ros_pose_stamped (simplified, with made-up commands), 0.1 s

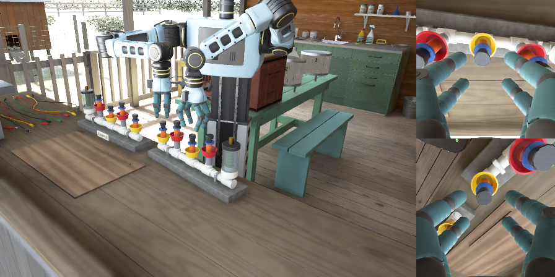R 378 -146 1073, 0 0 -100, 94 33 0, 43, tips 19 -29 131, 19 30 131, -19 29 131, -19 -29 131. L 459 7 1074, 0 0 -100, 37 93 0, 42, tips 19 29 131, 19 -29 131, -19 -29 131, -19 29 131. Base. Camera 1413 355 1465, -88 -27 -40, -31 95 3
right_pose: {position: {x: 0.3784, y: -0.1461, z: 1.0729}, orientation: {x: -0.578, y: -0.816, z: 0.002, w: 0.001}}
right_gripper: {position: 0.0430}
right_thumb: {thumb_x: 0.0189, thumb_y: -0.0294, thumb_z: 0.1311}
right_index: {index_x: 0.0186, index_y: 0.0298, index_z: 0.1307}
right_middle: {middle_x: -0.0186, middle_y: 0.0287, middle_z: 0.1307}
right_ring: {ring_x: -0.0186, ring_y: -0.0288, ring_z: 0.1309}
left_pose: {position: {x: 0.4593, y: 0.0073, z: 1.0737}, orientation: {x: -0.191, y: -0.982, z: -0.001, w: 0.001}}
left_gripper: {position: 0.0419}
left_thumb: {thumb_x: 0.0189, thumb_y: 0.0287, thumb_z: 0.1312}
left_index: {index_x: 0.0186, index_y: -0.0294, index_z: 0.1305}
left_middle: {middle_x: -0.0186, middle_y: -0.0292, middle_z: 0.1309}
left_ring: {ring_x: -0.0186, ring_y: 0.0291, ring_z: 0.1313}
base: {forward: 0.0000, left: 0.0000, turn_left: 0.000}

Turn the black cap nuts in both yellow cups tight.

right_pose: {position: {x: 0.3763, y: -0.1494, z: 1.0657}, orientation: {x: -0.471, y: -0.882, z: 0.002, w: 0.001}}
right_gripper: {position: 0.0426}
right_thumb: {thumb_x: 0.0190, thumb_y: -0.0294, thumb_z: 0.1310}
right_index: {index_x: 0.0186, index_y: 0.0294, index_z: 0.1306}
right_ring: {ring_x: -0.0186, ring_y: -0.0284, ring_z: 0.1307}
left_pose: {position: {x: 0.4579, y: 0.0042, z: 1.0667}, orientation: {x: -0.075, y: -0.997, z: -0.001, w: 0.002}}
left_gripper: {position: 0.0421}
left_thumb: {thumb_x: 0.0190, thumb_y: 0.0288, thumb_z: 0.1313}
left_index: {index_x: 0.0186, index_y: -0.0291, index_z: 0.1305}
left_middle: {middle_x: -0.0186, middle_y: -0.0291, middle_z: 0.1312}
left_ring: {ring_x: -0.0186, ring_y: 0.0286, ring_z: 0.1310}
